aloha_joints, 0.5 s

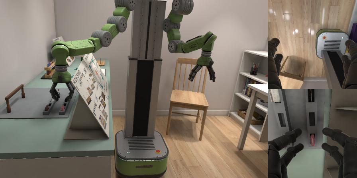R joints 40 31 17 40 146 107 15, 492 -547 83, -1 0 -100, -1 100 0, 40, tips 18 -28 147, 18 28 147, -18 28 147, -18 -28 147. L joints 20 -37 57 93 60 -148 131, 352 294 165, 0 0 -100, 0 -100 0, 126, tips 18 74 147, 18 -74 147, -18 -74 147, -18 74 147. Torso joints 825. Base. Camera 1526 -317 502, -93 14 -33, 12 99 6
[0.345, -0.639, 0.989, 1.622, 1.055, -2.590, 2.281, 1.00, 0.018, 0.074, 0.147, 0.018, -0.074, 0.147, -0.018, -0.074, 0.147, -0.018, 0.074, 0.147, 0.702, 0.542, 0.296, 0.701, 2.542, 1.874, 0.258, 0.32, 0.018, -0.028, 0.147, 0.018, 0.028, 0.147, -0.018, 0.028, 0.147, -0.018, -0.028, 0.147, 0.825, 0.000, 0.000, 0.000]

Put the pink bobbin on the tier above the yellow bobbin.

[0.345, -0.639, 0.989, 1.621, 1.055, -2.590, 2.281, 1.00, 0.018, 0.074, 0.147, 0.018, -0.074, 0.147, -0.018, -0.074, 0.147, -0.018, 0.074, 0.147, 0.693, 0.552, 0.279, 0.695, 2.561, 1.843, 0.274, 0.32, 0.018, -0.029, 0.147, 0.018, 0.028, 0.147, -0.018, 0.029, 0.147, -0.018, -0.028, 0.147, 0.825, 0.000, 0.000, 0.000]
